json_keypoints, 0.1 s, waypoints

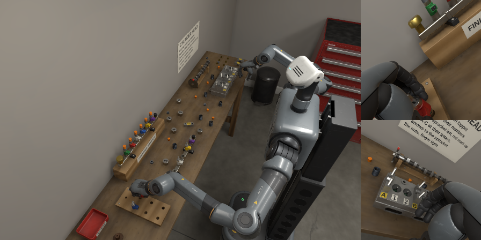R 342 -522 160, 0 1 -100, 92 -40 0, 36, tips 17 21 123, 26 73 125, 6 73 124, -13 40 66. L 620 422 60, 13 0 -99, -99 4 -13, 26, tips 17 -23 124, 25 -65 125, 6 -66 125, -13 -41 58. Base. Camera 211 963 1194, 26 -66 -71, -93 -36 0
{"right": {"points": [341.9, -523.5, 280.2, 316.7, -510.7, 160.3, 368.2, -533.1, 160.2], "thumb": [16.6, 20.5, 123.4], "index": [25.9, 73.1, 124.7], "middle": [5.6, 73.4, 124.4], "ring": [-13.1, 40.2, 66.5]}, "left": {"points": [605.0, 422.2, 178.5, 597.7, 422.6, 56.6, 643.0, 420.9, 62.4], "thumb": [16.8, -23.2, 123.5], "index": [25.1, -64.9, 124.7], "middle": [5.6, -66.0, 124.5], "ring": [-13.3, -40.9, 58.3]}, "base": [0.0, 0.0, 0.000]}

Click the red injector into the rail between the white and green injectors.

{"right": {"points": [341.9, -523.3, 280.3, 316.8, -510.5, 160.3, 368.4, -532.9, 160.3], "thumb": [16.5, 20.0, 123.5], "index": [25.7, 72.5, 124.7], "middle": [5.6, 74.0, 124.4], "ring": [-13.2, 40.1, 66.6]}, "left": {"points": [578.6, 379.8, 228.5, 578.3, 380.0, 107.5, 609.3, 378.8, 111.5], "thumb": [17.8, -38.0, 120.4], "index": [24.1, -58.0, 122.9], "middle": [5.6, -58.3, 121.8], "ring": [-13.3, -41.6, 57.5]}}
